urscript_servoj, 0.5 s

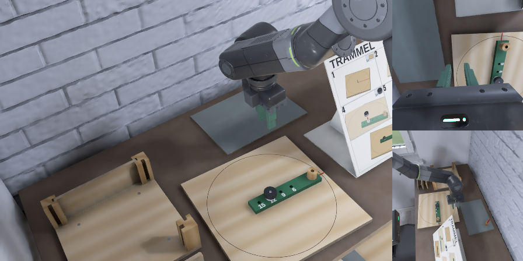R joints -3 45 76 -6 60 102, 619 -53 120, -1 -9 -100, -99 10 0, 28. Torso joints 446. Base. Camera 50 483 814, 64 -37 -67, -58 -80 -11
servoj([-0.0588, 0.7894, 1.3197, -0.1077, 1.0496, 1.7855])
rq_move(190)
set_torso([0.446])
set_base([0.000, 0.000, 0.0000])

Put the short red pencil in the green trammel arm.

servoj([0.0566, 0.9337, 0.9851, -0.1837, 1.1068, 1.0255])
